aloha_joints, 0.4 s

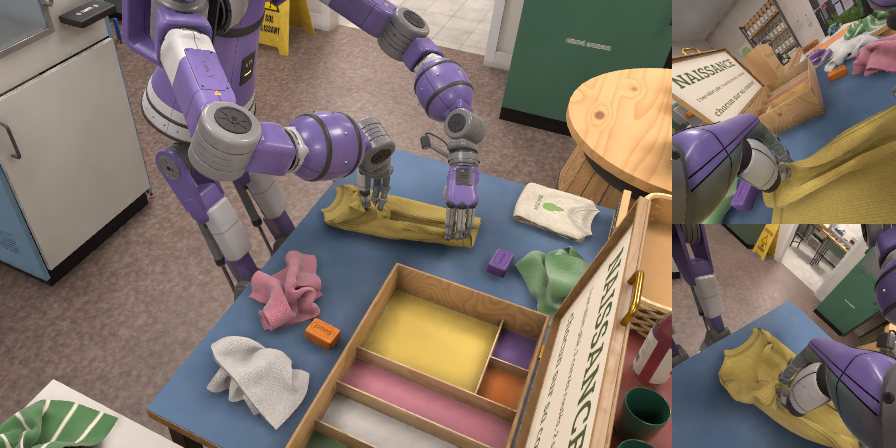R joints 92 46 -100 106 93 -52 -48, 388 -96 881, 3 -16 -99, -20 97 -16, 0, tips 18 47 121, 23 59 126, 4 52 124, -12 49 122. L joints 78 16 -83 58 105 -32 -52, 567 -60 848, 9 -22 -97, -35 91 -24, 0, tips 15 -48 121, 22 -58 126, 3 -56 125, -12 -50 122. Torso joints 486. Base. Camera 765 -1006 1699, -33 67 -66, 89 45 0
[1.370, 0.282, -1.447, 1.013, 1.830, -0.553, -0.899, 0.00, 0.015, -0.048, 0.121, 0.022, -0.058, 0.126, 0.003, -0.056, 0.125, -0.012, -0.050, 0.122, 1.607, 0.795, -1.740, 1.842, 1.631, -0.910, -0.834, 0.00, 0.018, 0.047, 0.121, 0.023, 0.059, 0.126, 0.004, 0.052, 0.124, -0.012, 0.049, 0.122, 0.486, 0.000, 0.000, 0.000]

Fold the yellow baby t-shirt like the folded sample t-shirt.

[1.349, 0.294, -1.409, 1.010, 1.864, -0.573, -0.964, 0.00, 0.021, -0.078, 0.101, 0.019, -0.031, 0.113, 0.005, -0.043, 0.118, -0.012, -0.050, 0.122, 1.609, 0.781, -1.742, 1.855, 1.597, -0.901, -0.766, 0.00, 0.021, 0.079, 0.100, 0.019, 0.031, 0.112, 0.005, 0.042, 0.119, -0.012, 0.049, 0.122, 0.486, 0.000, 0.000, 0.000]
